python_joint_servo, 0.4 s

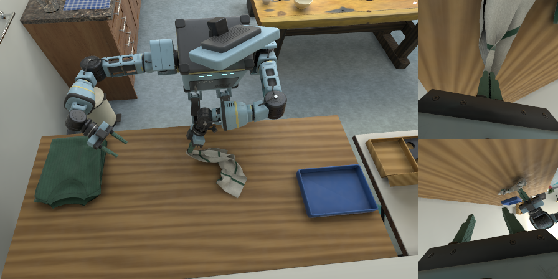R joints 82 92 -49 92 144 -66 -70, 488 -463 223, 44 73 -53, -86 51 -1, 61. L joints 123 1 -96 95 75 -62 12, 466 -158 106, 26 -38 -89, 97 10 23, 2. Torso joints 375. Base. Camera 1017 -134 1172, -49 6 -87, 11 99 1
right.servo_j([1.431, 1.607, -0.859, 1.602, 2.512, -1.152, -1.216])
right.gripper.move(0.061)
left.servo_j([2.151, 0.015, -1.682, 1.656, 1.309, -1.091, 0.218])
left.gripper.move(0.002)
torso.move(0.375)
base.move(0.000, 0.000, 0.000)

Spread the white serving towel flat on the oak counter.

right.servo_j([1.419, 1.605, -0.880, 1.593, 2.577, -1.144, -1.285])
left.servo_j([2.134, -0.123, -1.703, 1.369, 1.206, -0.992, 0.177])
left.gripper.move(0.000)
